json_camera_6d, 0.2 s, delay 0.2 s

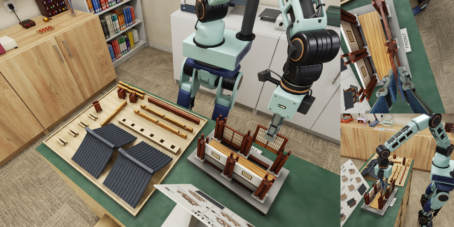R 302 62 619, 6 69 72, 66 -57 49, 5. Base. Camera 691, -6 -69 -72
{"arm": {"position": [0.302, 0.062, 0.619], "rotation": [-0.747, -0.447, 0.492, 0.662, -0.567, 0.490], "gripper": 0.005}, "base": [0.000, 0.000, 0.000]}

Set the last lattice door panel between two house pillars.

{"arm": {"position": [0.303, 0.065, 0.622], "rotation": [-0.747, -0.446, 0.492, 0.662, -0.567, 0.491], "gripper": 0.000}, "base": [0.000, 0.000, 0.000]}
